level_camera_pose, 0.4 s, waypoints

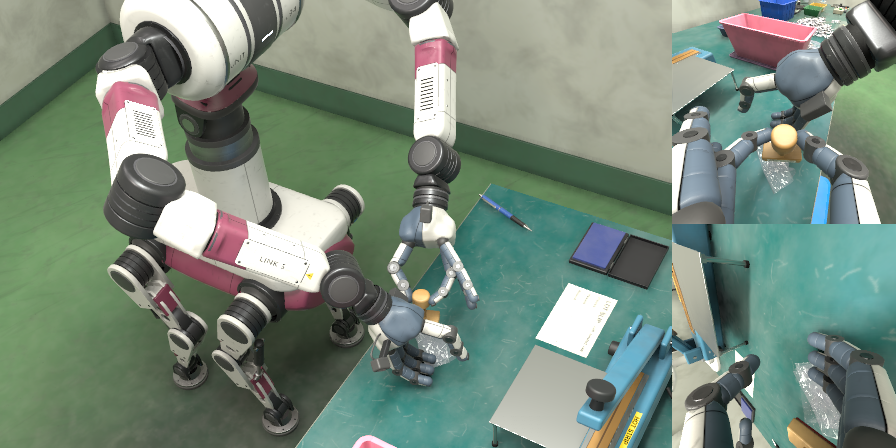R 28 1224 935, 63 77 -14, -75 64 17, 55, tips 0 -37 145, 23 35 147, 0 36 146, -23 35 147. L 4 1158 1021, -18 50 -85, -98 0 21, 23, tips 0 21 144, 23 -87 141, 0 -19 146, -23 -81 144. Camera 1268, -8 69 72, 99 12 0
R507806484563577486425564517055t500500500i500500500m500500500r500500500 L501789505482550415402500521023t500500500i500500500m500500500r500500500

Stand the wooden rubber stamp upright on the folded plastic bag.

R507806484563577486425564517054 L502791505488550414401500513008t500484493m500524490
